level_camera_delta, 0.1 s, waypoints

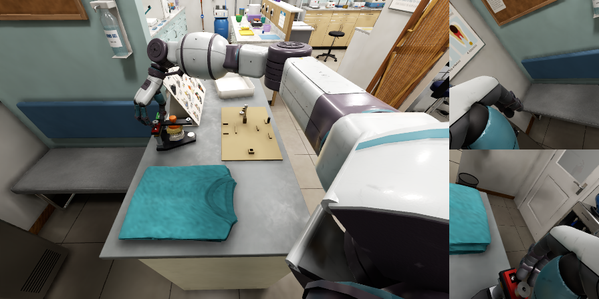R -291 425 597, 0 100 1, -67 1 -74, 34, tips 22 31 153, 34 85 155, 9 85 155. L -563 104 208, -1 100 0, 73 1 -68, 119, tips 22 14 152, 30 -130 154, 6 -130 154. Base. Head -47 45. Camera 571, 0 71 70, 100 0 0

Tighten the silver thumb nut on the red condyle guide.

R497500500499413499501t500500500i500501500 L499501500500500499500 B500500500 E502498
